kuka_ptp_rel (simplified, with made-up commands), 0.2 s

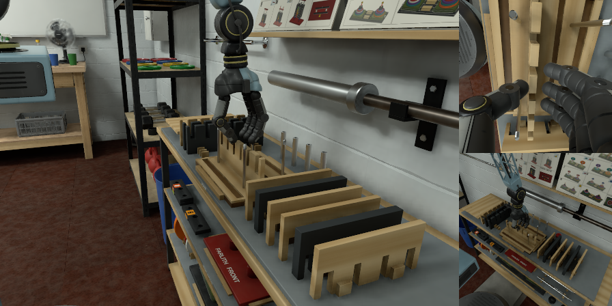R joints -4 36 -8 126 13 14 -9, 609 -48 141, 8 -1 -100, 99 -11 8, 19, tips 0 -22 175, 30 20 178, 0 20 178, -30 20 178. Torso joints 585. Camera 180 -798 389, 44 83 -33, 89 -47 1

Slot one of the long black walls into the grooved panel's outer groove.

PTP_REL {A1 -0.99, A2 -3.73, A3 -0.61, A4 -0.01, A5 -1.81, A6 3.71, A7 -0.31}
GRIP(21.7)
SET_thumb({thumb_x 0.0, thumb_y -1.2, thumb_z -0.8})
SET_index({index_x 0.0, index_y 2.0, index_z 0.1})
SET_middle({middle_x 0.0, middle_y 2.1, middle_z 0.1})
SET_ring({ring_x 0.0, ring_y 2.1, ring_z 0.1})
